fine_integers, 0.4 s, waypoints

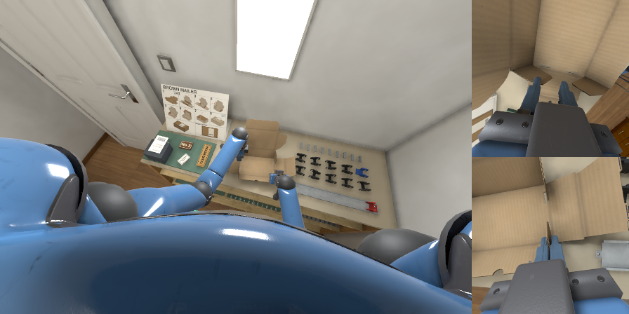R 433 -166 899, 49 3 -87, 7 -100 0, 6. L 514 52 931, 3 -1 -100, -100 -7 -3, 35. Base. Head 9 63. Camera 89 9 1751, 45 7 -89, 15 -99 0
43314,-16578,89875,-30193,-1059,-7939,640,51385,5248,93076,-22806,21333,-428,3547,0,0,0,1507,10989

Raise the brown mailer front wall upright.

45140,-16519,89604,-31119,-1060,-3069,41,51302,5316,92440,-22911,21426,-255,3572,20,15,5,1509,10985
